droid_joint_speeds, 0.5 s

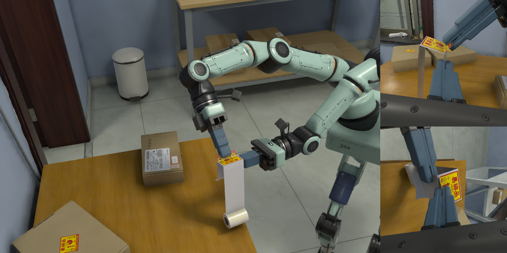R joints 36 41 41 38 1 81 13, 524 -328 224, 38 63 -68, 35 58 73, 0. L joints -66 69 -40 80 -162 43 -6, 506 -301 183, 85 -53 3, -52 -84 -17, 0. Torso joints 275. Camera 1183 48 875, -65 -47 -60, -55 83 -6

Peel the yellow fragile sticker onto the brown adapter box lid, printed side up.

[0.00, 0.01, 0.00, -0.01, 0.00, 0.00, 0.00, 1.00, 0.00, 0.00, 0.00, 0.00, 0.00, 0.00, 0.00, 1.00, 0.000]
